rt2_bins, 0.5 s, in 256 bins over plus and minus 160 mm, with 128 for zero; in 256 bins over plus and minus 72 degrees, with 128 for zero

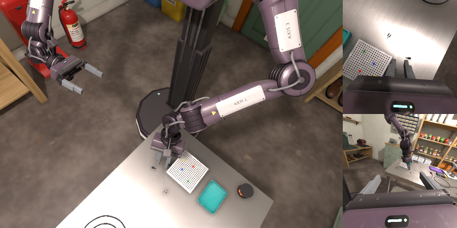R 474 -83 181, -25 96 -16, 91 29 31, 110. L 486 296 39, 40 18 -90, 40 -92 0, 22. Camera 679 397 815, -43 -24 -87, -64 76 10

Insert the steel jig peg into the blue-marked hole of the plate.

0 128 128 128 128 128 128 0 136 137 128 128 128 128 205
